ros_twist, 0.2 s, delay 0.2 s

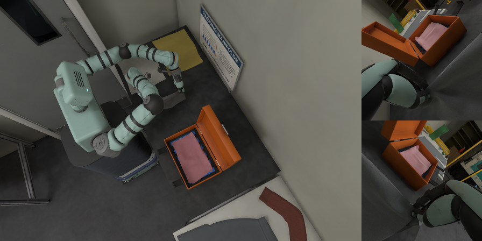R 352 -71 146, 0 -8 -100, -7 -99 8, 0, tips 17 39 103, 20 49 106, 4 41 102. L 541 -85 146, -1 -8 -100, 7 99 -8, 0, tips 12 -38 102, 18 -46 105, 2 -45 104. Base. Camera 312 -643 1319, 11 32 -94, 86 -51 -7

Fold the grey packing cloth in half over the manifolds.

right_twist: {linear: {x: 0.018, y: -0.013, z: 0.066}, angular: {x: -0.05, y: 0.01, z: 0.32}}
right_gripper: {position: 0.000}
right_thumb: {thumb_x: 0.000, thumb_y: 0.000, thumb_z: 0.000}
right_index: {index_x: 0.000, index_y: 0.000, index_z: 0.000}
right_middle: {middle_x: 0.000, middle_y: 0.000, middle_z: 0.000}
left_twist: {linear: {x: 0.020, y: 0.041, z: 0.059}, angular: {x: -0.06, y: 0.01, z: 0.27}}
left_gripper: {position: 0.000}
left_thumb: {thumb_x: 0.003, thumb_y: -0.006, thumb_z: -0.007}
left_index: {index_x: 0.000, index_y: 0.000, index_z: 0.000}
left_middle: {middle_x: 0.000, middle_y: 0.000, middle_z: 0.000}
cmd_vel: {linear: {x: 0.000, y: 0.000}, angular: {z: 0.00}}
